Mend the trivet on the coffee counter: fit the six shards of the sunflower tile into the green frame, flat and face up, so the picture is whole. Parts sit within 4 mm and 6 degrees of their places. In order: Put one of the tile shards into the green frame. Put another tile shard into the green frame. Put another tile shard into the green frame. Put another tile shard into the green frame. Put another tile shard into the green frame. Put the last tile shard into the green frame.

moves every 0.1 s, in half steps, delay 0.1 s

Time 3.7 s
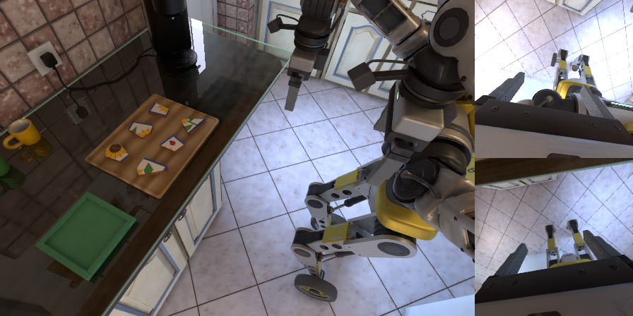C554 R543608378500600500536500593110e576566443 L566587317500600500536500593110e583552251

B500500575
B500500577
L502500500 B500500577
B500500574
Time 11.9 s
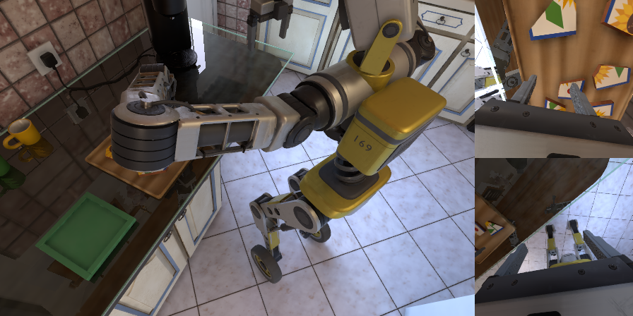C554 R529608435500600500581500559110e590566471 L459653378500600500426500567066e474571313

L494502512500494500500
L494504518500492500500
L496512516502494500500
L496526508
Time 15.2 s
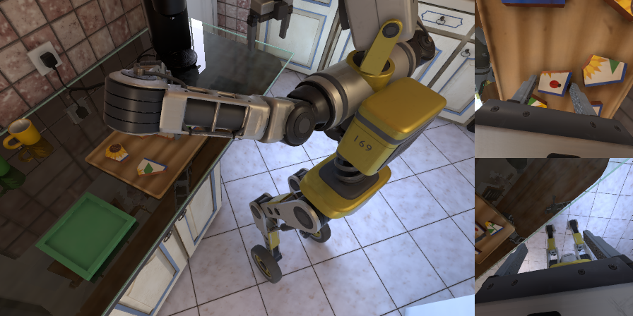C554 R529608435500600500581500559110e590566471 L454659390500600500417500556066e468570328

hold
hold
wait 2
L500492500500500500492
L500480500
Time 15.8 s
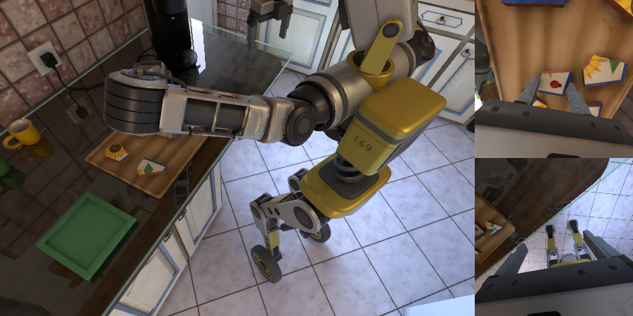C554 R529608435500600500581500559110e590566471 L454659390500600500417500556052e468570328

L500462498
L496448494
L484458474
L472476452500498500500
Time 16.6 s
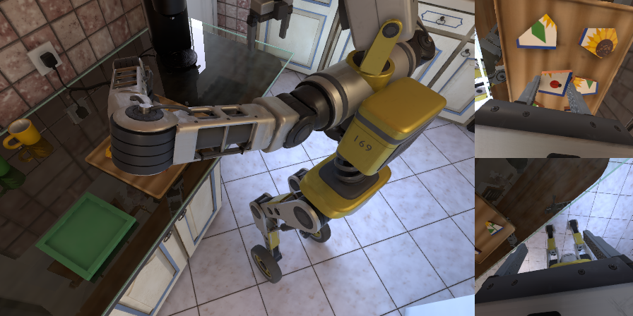C554 R529608435500600500581500559110e590566471 L445648375500600501416499554052e474574311

L425500375498492500500e536478468
L425500373498492502500
L425502373498492502500
L425504375498492502500
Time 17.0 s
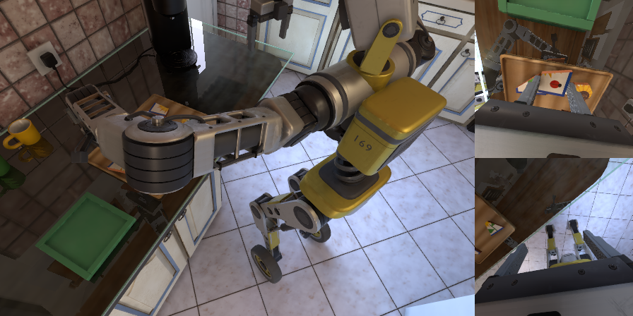C554 R529608435500600500581500559110e590566471 L430649349500600501413500550052e481571303

L433510391498494500500
L447518412500496500500
L465518444498496502500
L484510472498498502500
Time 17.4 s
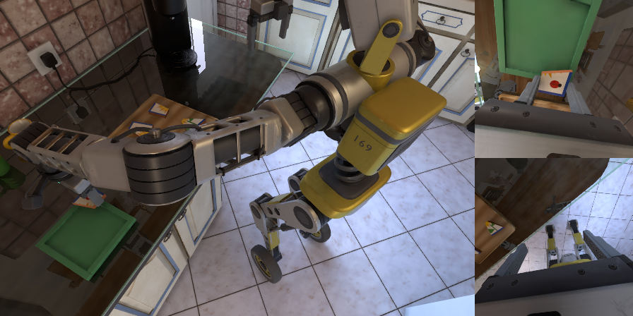C554 R529608435500600500581500559110e590566471 L416651325500600501411500546052e480575301

L494504490
hold
hold
hold
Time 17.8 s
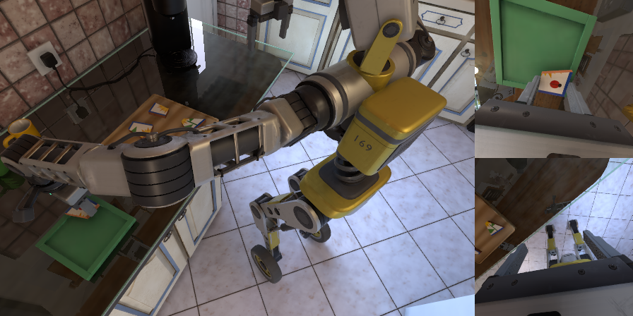C554 R529608435500600500581500559110e590566471 L413653322500600500411500545052e479576302

L502504500
L504508500
L502514500
L500516500
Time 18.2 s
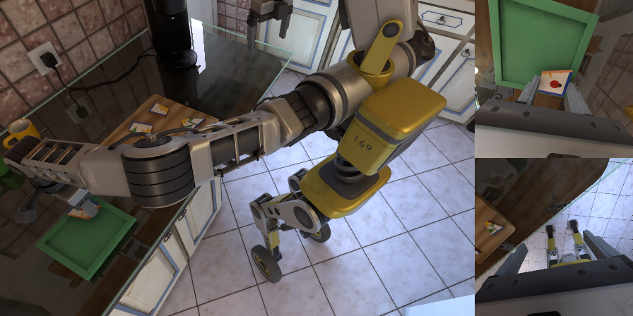C554 R529608435500600500581500559110e590566471 L414654322500600500411500545052e480576302

L500516502
L498508504
L498504504
L500502504
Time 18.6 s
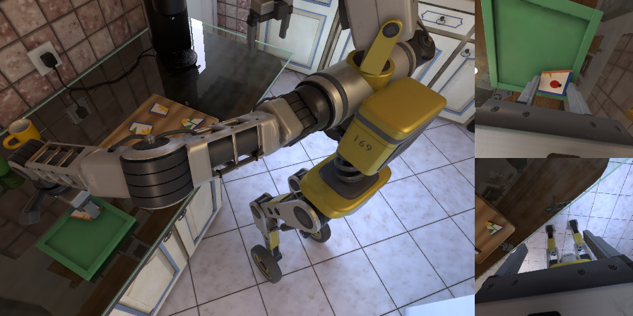C554 R529608435500600500581500559110e590566471 L413657322500600500411500545052e479578302

L500502502
hold
hold
L498502500502500500510
L498502500502500500506
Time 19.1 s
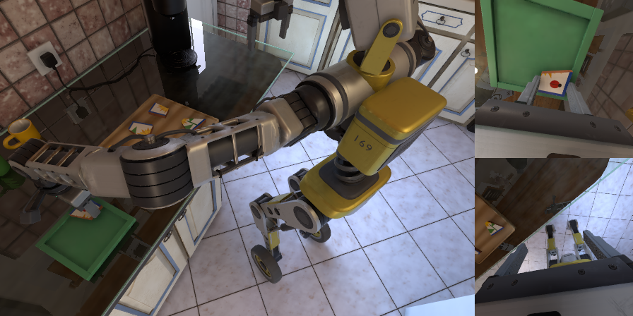C554 R529608435500600500581500559110e590566471 L414657323500600500411500545052e479578302

L500500500500500500500
hold
L500496500
L500490500
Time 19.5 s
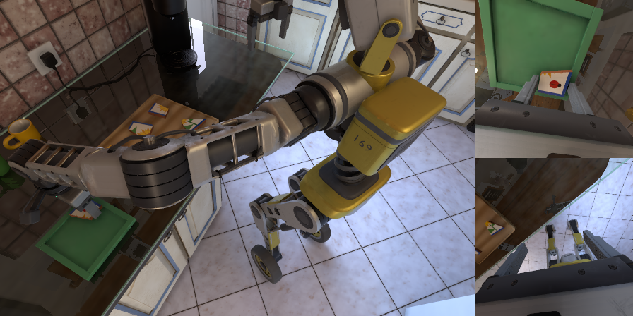C554 R529608435500600500581500559110e590566471 L413657323500600500411499545058e479578302

L500478502
L502464506
L508464524
L518478554500498500500
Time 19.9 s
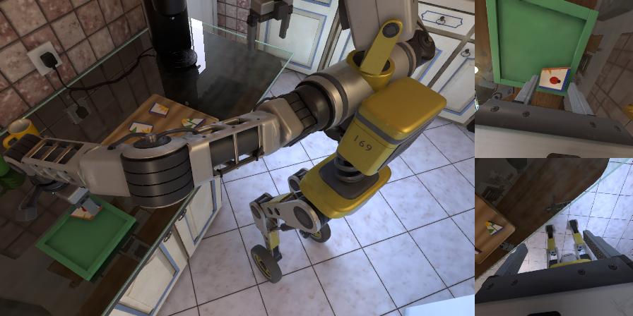C554 R529608435500600500581500559110e590566471 L414652323500600500411499545058e479576302

L527492586500496500503
L535498614500494500500
L541500626500492498503
L541500626500492498500
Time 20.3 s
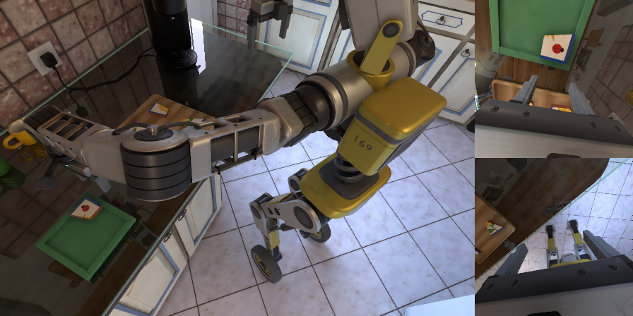C554 R529608435500600500581500559110e590566471 L419649341499600500409499542061e478575304

L537500616500494500500
L531500600502496500500e468534530
L525500588502494500500e474504540
L525498586502494500504e481460558
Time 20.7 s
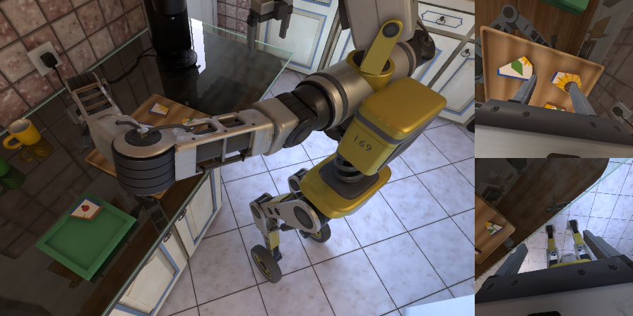C554 R529608435500600500581500559110e590566471 L427649365500600500408500538064e472582310

L531496604502496500500e481436586
L537496628502494502500
L543502638502492500500
L543506636502494500504
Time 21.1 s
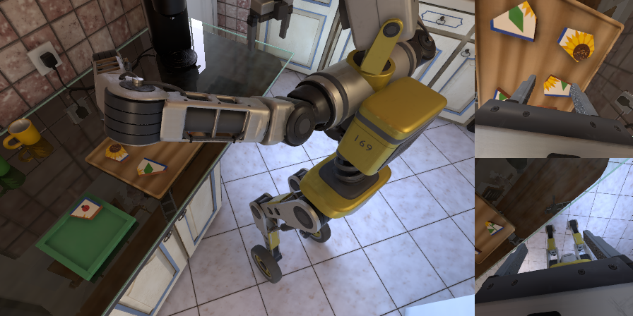C554 R529608435500600500581500559110e590566471 L434649387500600499406500534068e467571328

L537510618502496500500
L527516594504496500500
L515514558504496500500
L506508526
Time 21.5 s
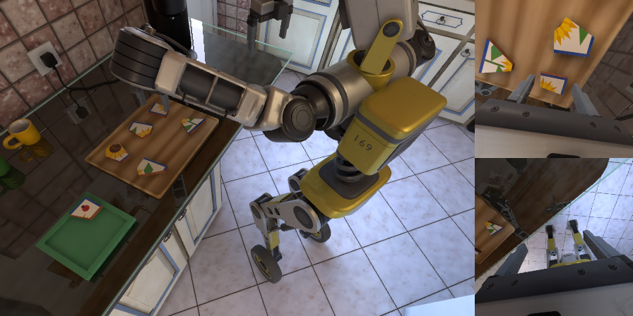C554 R529608435500600500581500559110e590566471 L443652412500600499405501530072e466567351

L500502508
hold
hold
hold
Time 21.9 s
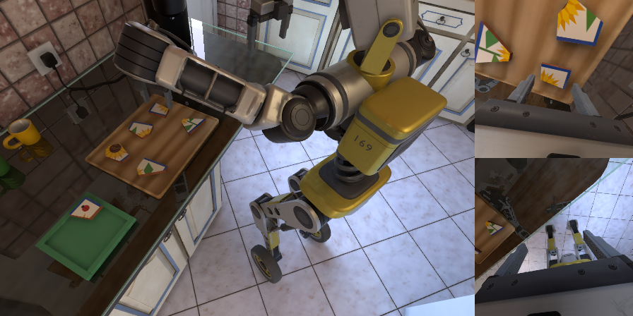C554 R529608435500600500581500559110e590566471 L443653415500600500404500529072e466567354

L500514500
L500530502
L500530500
L498520500
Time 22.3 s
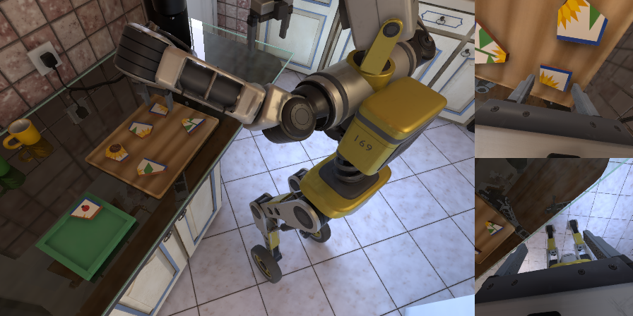C554 R529608435500600500581500559110e590566471 L443657416500600500404500529072e466568355

L500510500
hold
hold
L500500500500500500481
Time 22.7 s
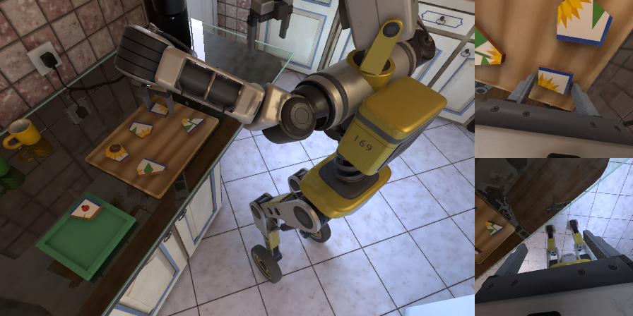C554 R529608435500600500581500559110e590566471 L443659416500600500404500529072e465569356

hold
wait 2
L500498500500500500492
L500492500
L500482500
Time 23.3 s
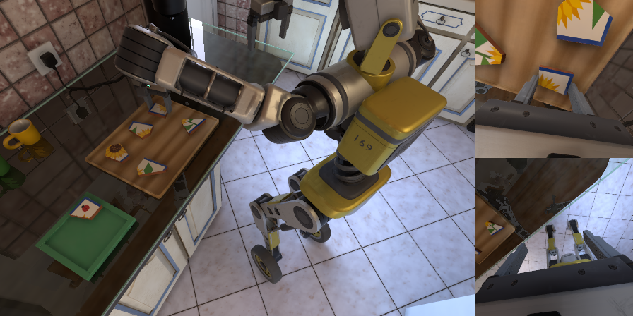C554 R529608435500600500581500559110e590566471 L443659416500600500404500529059e465569356

L500464498
L498450494
L494456480
L486472458500502500500
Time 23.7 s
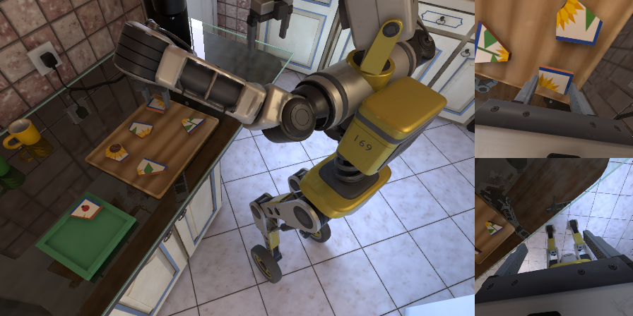C554 R529608435500600500581500559110e590566471 L443652415500600501404500529059e466566354

L473486422500504500500
L463494394500504500500
L459500376498506500500
L459500374498506500500e509546388
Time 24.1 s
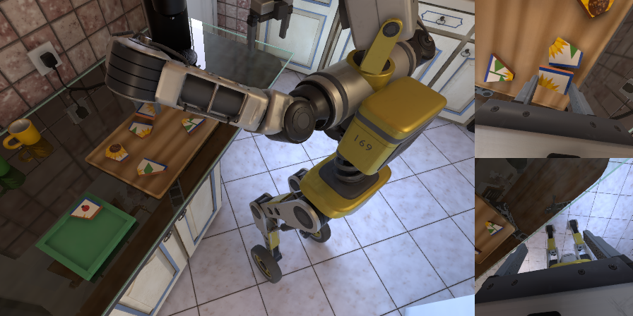C554 R529608435500600500581500559110e590566471 L438648400500600501405499531059e467567338

L463500386498506500500e513552400
L467502398498504500500e515560414
L467500404498504500500e517558428
L469502410498504500500e522524448
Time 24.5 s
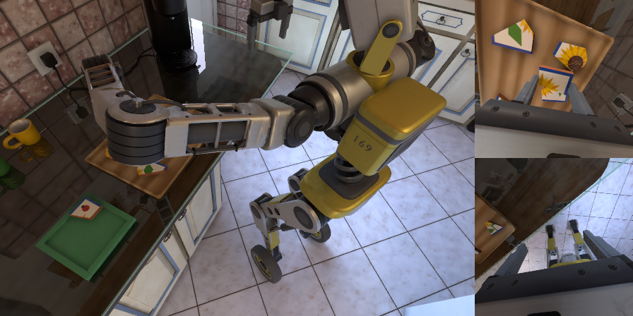C554 R529608435500600500581500559110e590566471 L429648375500600501406499535059e469578316

L471500412498504500500e528480466
L469498404498504500500e530464474
L463498388498504500500e530468476
L457500374500504500500
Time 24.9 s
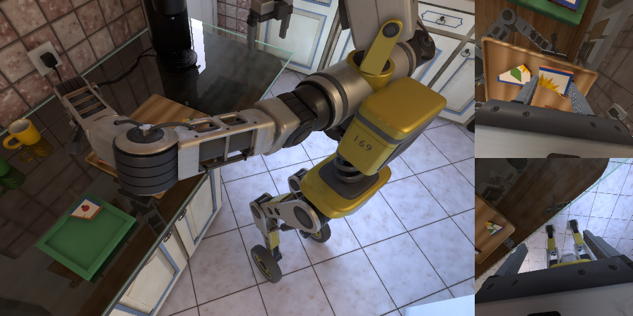C554 R529608435500600500581500559110e590566471 L423648356500600501408500539059e474578307

L457500368500506500500
L457500368498506502500
L457502372498506502500
L459508380498506500500
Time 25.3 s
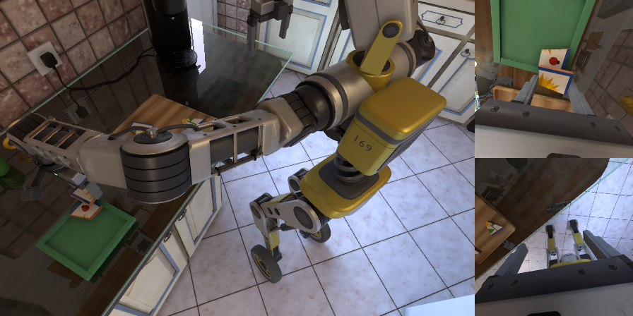C554 R529608435500600500581500559110e590566471 L414648328500600501409500542059e479576303

L467516400
L477520428498502500500
L488514462498502500500
L494508486
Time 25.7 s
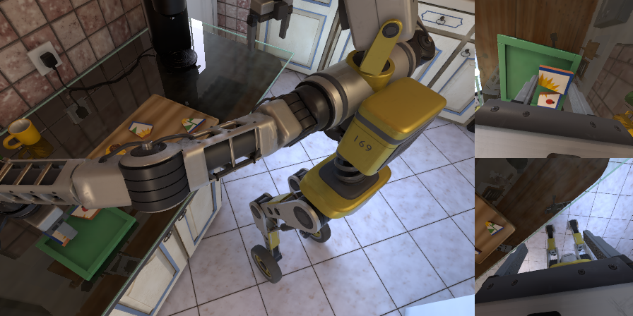C554 R529608435500600500581500559110e590566471 L406651306500600501410500545059e477582302

hold
hold
hold
L500504500502500500500
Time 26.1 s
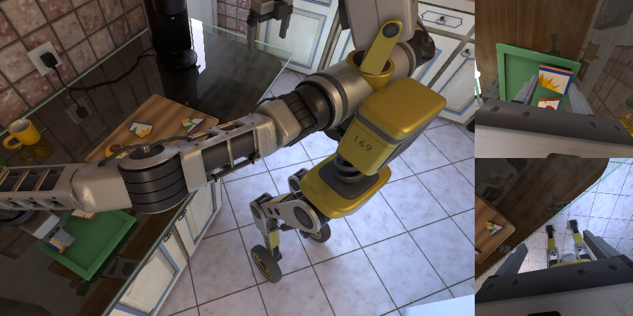C554 R529608435500600500581500559110e590566471 L406652304500600500411500545059e476583303

L500510500
L500518500
L500520500
L498514500
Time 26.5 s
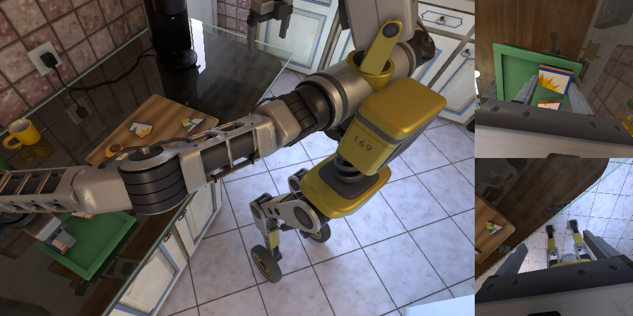C554 R529608435500600500581500559110e590566471 L406655304500600501411500545059e476584303

L496508498
L496504498
L498502500
hold
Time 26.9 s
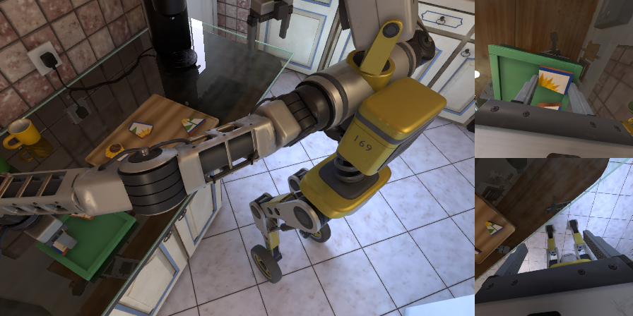C554 R529608435500600500581500559110e590566471 L405657304501600501411500545059e475586303

hold
L498502500502500500510
L498502500502500500506
hold
hold
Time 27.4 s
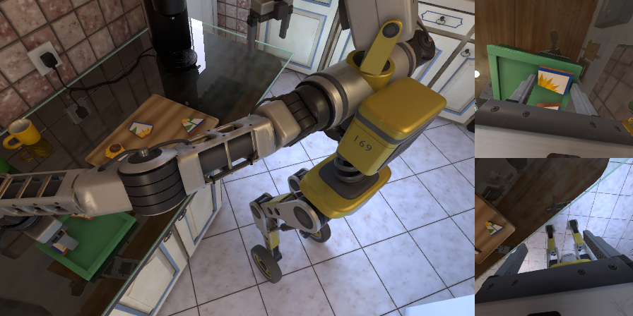C554 R529608435500600500581500559110e590566471 L405657304501600502411500545065e475586303

L500496500
L500490500
L502478502
L504466504500496500500
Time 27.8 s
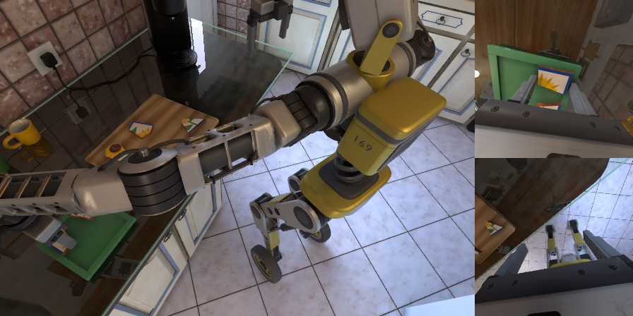C554 R529608435500600500581500559110e590566471 L405656304501600502411500545065e475586303

L514464518500482500500
L532478542498462500500
L551490568498438500500e530428500
L569498589500418498500e528412518
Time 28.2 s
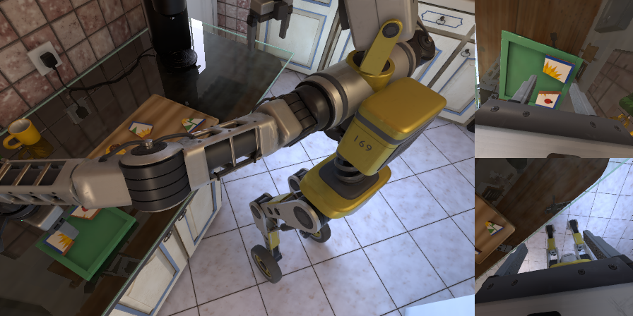C554 R529608435500600500581500559110e590566471 L408650309500600501405500532065e478579302

L577498601500406498503e526406536
L581500607500400500500e522412548
L583502609502398500500e519422558
L583504611502398500500e515428572
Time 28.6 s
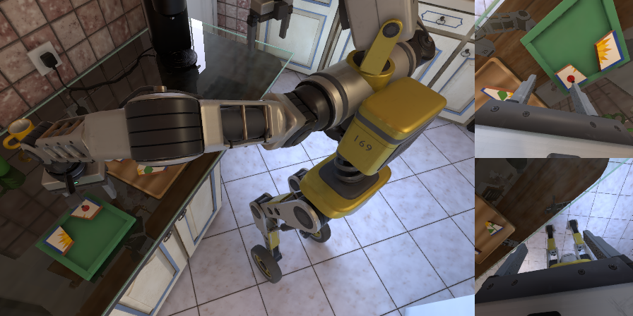C554 R529608435500600500581500559110e590566471 L424649329500600500406500466068e484559309

L577508603500404498500e509442574
L565514585500420498500e500470550
L547516562502442500500e496492520
L524512534502468500500e494504502
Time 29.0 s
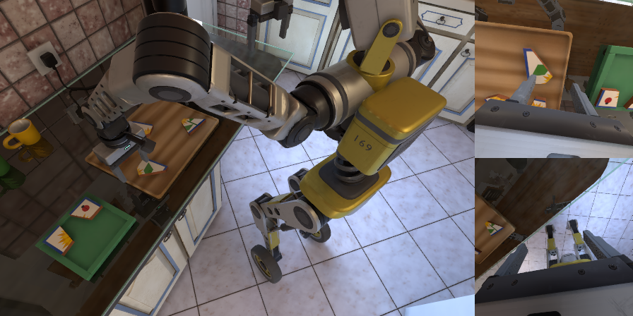C554 R529608435500600500581500559110e590566471 L441651351500600499449499414068e486548323

L508506514502486500500e496508494
hold
hold
L498500500
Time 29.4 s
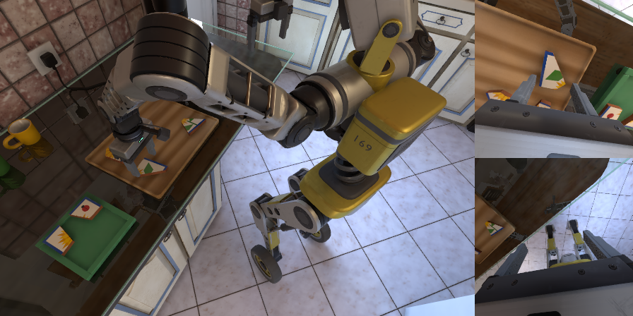C554 R529608435500600500581500559110e590566471 L444653355500600500463500407068e485548323

hold
hold
L502518500
L502532500
L500532500
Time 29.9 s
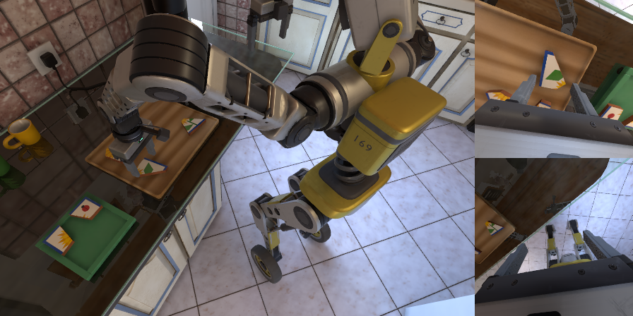C554 R529608435500600500581500559110e590566471 L444654355500600500463500407068e484549323

L500520500
L500510500
hold
hold
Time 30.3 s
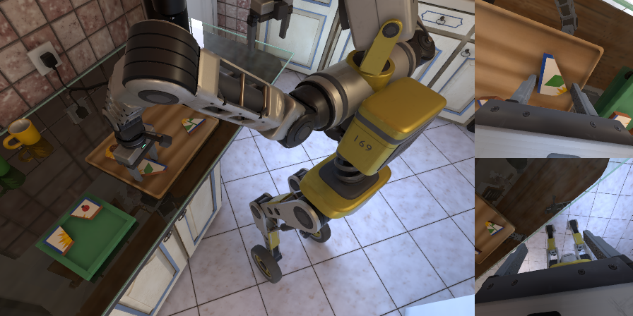C554 R529608435500600500581500559110e590566471 L444659355500600500463500407068e482551324

hold
L500500498500500500483
hold
L500500500
hold
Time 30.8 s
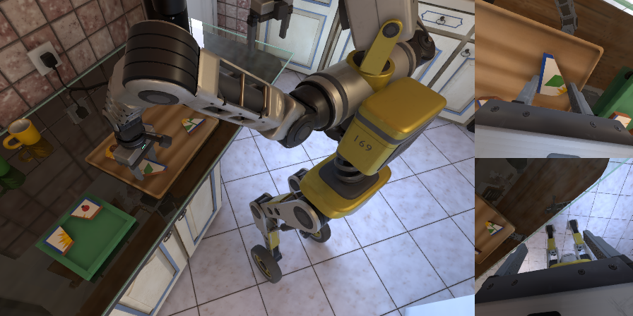C554 R529608435500600500581500559110e590566471 L444659355500600500463500407057e482551324

L500496500500500500492
L500488500
L500472500
L500454500e524488478
L494452488500502500500e526496464
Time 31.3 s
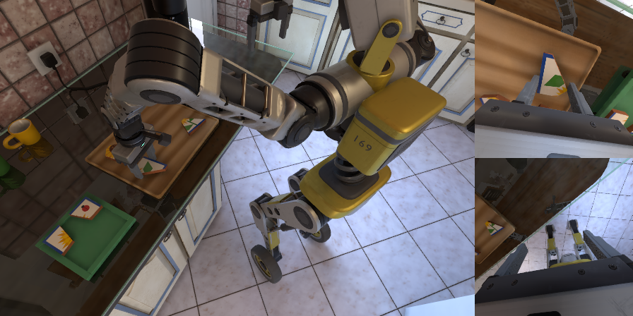C554 R529608435500600500581500559110e590566471 L444656355500600501463500407056e483550323

L486466466e520504462
L471484438500504500500
L455494410500506500500
L445500389500506500500
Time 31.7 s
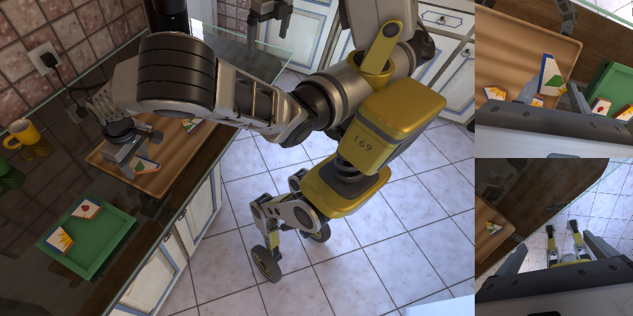C554 R529608435500600500581500559110e590566471 L441649348500600501461500408056e488550315

L443506379500508500500
L449512388498508500500
L457518410498506500500
L469518438
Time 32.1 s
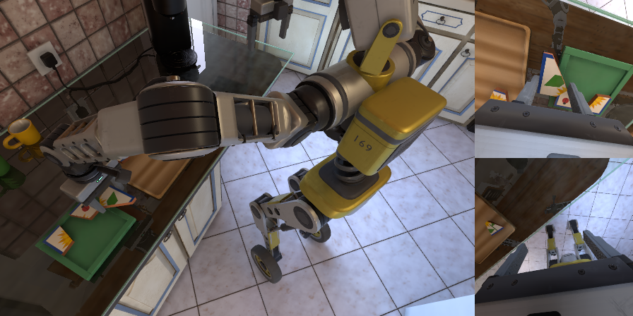C554 R529608435500600500581500559110e590566471 L429650324500600501456501410056e488558305

L484512468
L496504488
hold
L500500500
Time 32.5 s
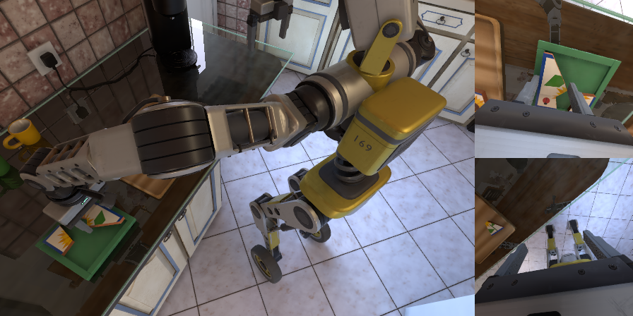C554 R529608435500600500581500559110e590566471 L425653315500600501455501411056e487562303

hold
hold
L500504502500502500500
L500508502
L500514500
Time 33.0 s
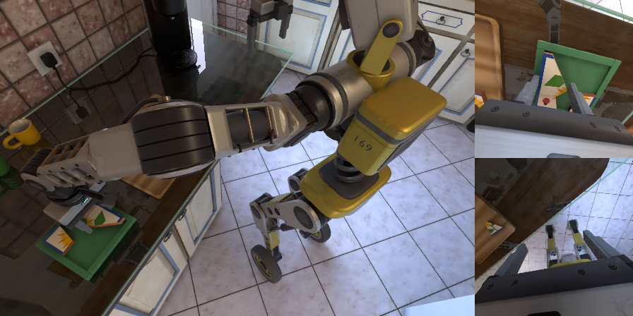C554 R529608435500600500581500559110e590566471 L425653315500600501454501411056e486562303

L500518500
L500514500
L502508500
hold
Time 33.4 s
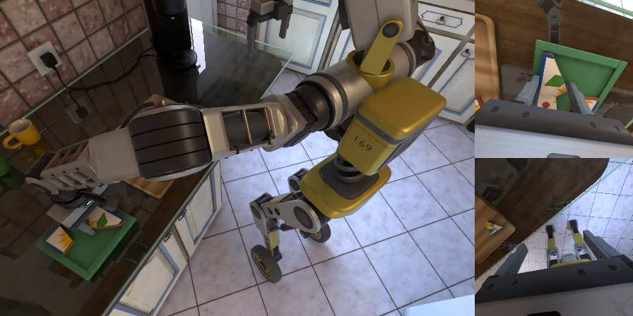C554 R529608435500600500581500559110e590566471 L425656315500600501454501411056e485564303

L502502502
hold
hold
L500502500500500500510
L500500500500500500506
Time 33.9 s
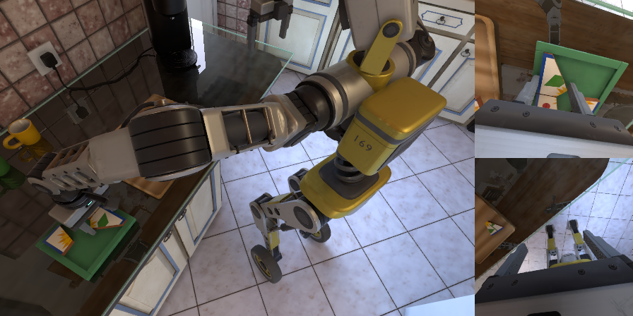C554 R529608435500600500581500559110e590566471 L425657315500600500454500411057e485564303

L500500500
hold
hold
L500494500
L500484500
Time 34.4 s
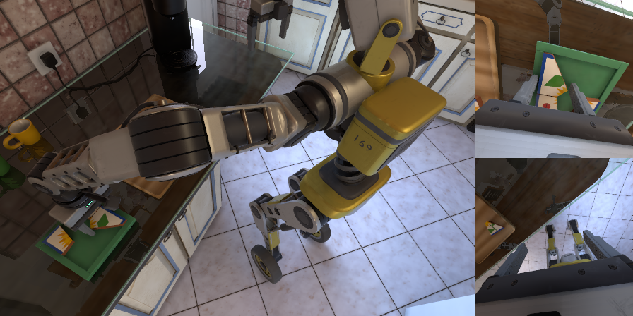C554 R529608435500600500581500559110e590566471 L425657315500600500454500411062e485564303

L502470502500502500500
L504464510500506500500
L516472532500520500500
L531484558500536500500
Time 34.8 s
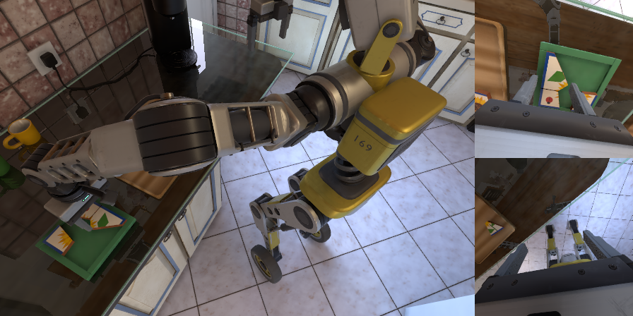C554 R529608435500600500581500559110e590566471 L426651317500600500451500413062e487561303

L545494588500552500500
L557498609500566500503
L563500619500572500500
L565500621500574500500
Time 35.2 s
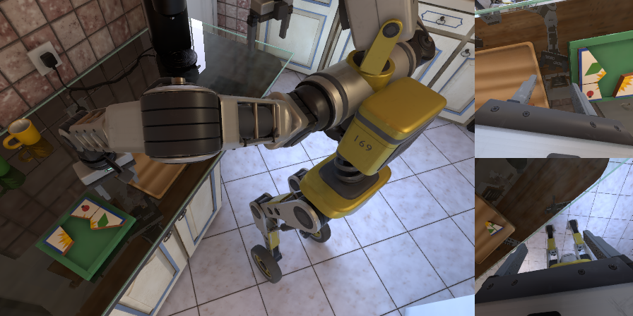C554 R529608435500600500581500559110e590566471 L437649337500600500419500441065e489557305

L565500623500576500500
L565500623502576500503
L565500623502574498500e456518536
L565502623500574498500e448520550
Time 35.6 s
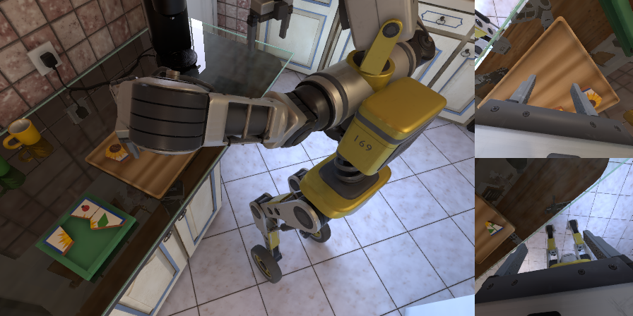C554 R529608435500600500581500559110e590566471 L451649364499600500400499494068e485558309

L563506621500572500500e445520567
L561508617502570500500e453510582
L551514600502560498500
L539518576502544498500
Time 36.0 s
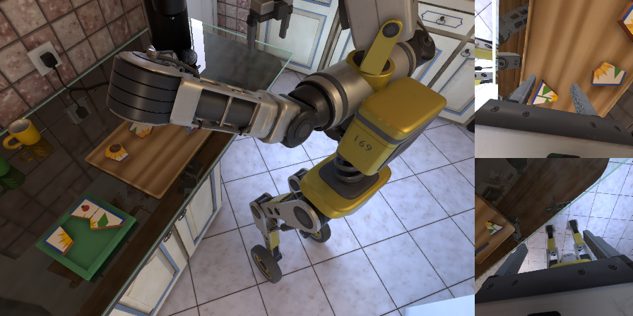C554 R529608435500600500581500559110e590566471 L465650389499600499411499546068e474560324

L522516546502526498500
L510510520
L502504506502502500500
hold
